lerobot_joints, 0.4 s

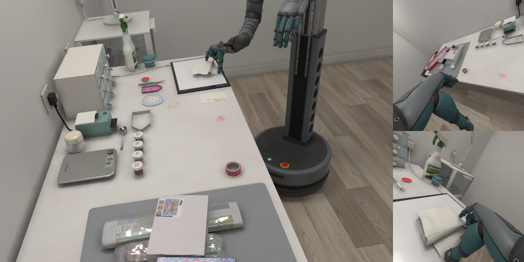R joints -8 10 -20 103 -48 -115 119, 284 -299 778, 10 -36 -93, -30 -90 32, 60, tips 15 -7 124, 15 93 125, 6 43 74, -10 40 66, -21 39 59. L joints 86 51 -76 115 60 -84 63, 478 151 1049, 0 0 -100, -100 0 0, 96, tips 15 12 123, 21 -106 124, 4 -106 125, -13 -107 122, -28 -104 102. Torso joints 761. Camera 1471 609 1459, -61 -54 -58, -61 78 -9
{"right_j1.pos": -7.9, "right_j2.pos": 9.7, "right_j3.pos": -20.1, "right_j4.pos": 103.0, "right_j5.pos": -47.5, "right_j6.pos": -114.8, "right_j7.pos": 118.8, "right_grip.pos": 63, "right_thumb_x.pos": 15.3, "right_thumb_y.pos": -6.8, "right_thumb_z.pos": 123.5, "right_index_x.pos": 15.1, "right_index_y.pos": 93.4, "right_index_z.pos": 125.4, "right_middle_x.pos": 5.7, "right_middle_y.pos": 43.3, "right_middle_z.pos": 74.1, "right_ring_x.pos": -9.9, "right_ring_y.pos": 40.0, "right_ring_z.pos": 66.2, "right_little_x.pos": -21.2, "right_little_y.pos": 39.2, "right_little_z.pos": 59.3, "left_j1.pos": 86.3, "left_j2.pos": 50.7, "left_j3.pos": -75.8, "left_j4.pos": 115.3, "left_j5.pos": 59.6, "left_j6.pos": -84.4, "left_j7.pos": 62.9, "left_grip.pos": 100, "left_thumb_x.pos": 15.1, "left_thumb_y.pos": 12.0, "left_thumb_z.pos": 123.1, "left_index_x.pos": 21.1, "left_index_y.pos": -105.7, "left_index_z.pos": 124.2, "left_middle_x.pos": 4.0, "left_middle_y.pos": -106.2, "left_middle_z.pos": 125.3, "left_ring_x.pos": -12.5, "left_ring_y.pos": -106.9, "left_ring_z.pos": 121.5, "left_little_x.pos": -28.1, "left_little_y.pos": -104.4, "left_little_z.pos": 102.2, "t1.pos": 761.0}

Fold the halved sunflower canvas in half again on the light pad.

{"right_j1.pos": -9.4, "right_j2.pos": 10.2, "right_j3.pos": -20.2, "right_j4.pos": 105.3, "right_j5.pos": -47.9, "right_j6.pos": -113.6, "right_j7.pos": 120.1, "right_grip.pos": 52, "right_thumb_x.pos": 15.2, "right_thumb_y.pos": 3.2, "right_thumb_z.pos": 125.3, "right_index_x.pos": 15.1, "right_index_y.pos": 88.4, "right_index_z.pos": 126.4, "right_middle_x.pos": 5.7, "right_middle_y.pos": 43.3, "right_middle_z.pos": 72.1, "right_ring_x.pos": -9.9, "right_ring_y.pos": 41.0, "right_ring_z.pos": 64.2, "right_little_x.pos": -21.2, "right_little_y.pos": 39.2, "right_little_z.pos": 58.3, "left_j1.pos": 86.3, "left_j2.pos": 50.7, "left_j3.pos": -75.8, "left_j4.pos": 115.4, "left_j5.pos": 59.6, "left_j6.pos": -84.5, "left_j7.pos": 63.0, "left_grip.pos": 100, "left_thumb_x.pos": 15.1, "left_thumb_y.pos": 12.0, "left_thumb_z.pos": 123.1, "left_index_x.pos": 21.1, "left_index_y.pos": -105.7, "left_index_z.pos": 124.2, "left_middle_x.pos": 4.0, "left_middle_y.pos": -106.2, "left_middle_z.pos": 125.3, "left_ring_x.pos": -12.5, "left_ring_y.pos": -106.9, "left_ring_z.pos": 121.5, "left_little_x.pos": -28.1, "left_little_y.pos": -104.4, "left_little_z.pos": 102.2, "t1.pos": 760.9}
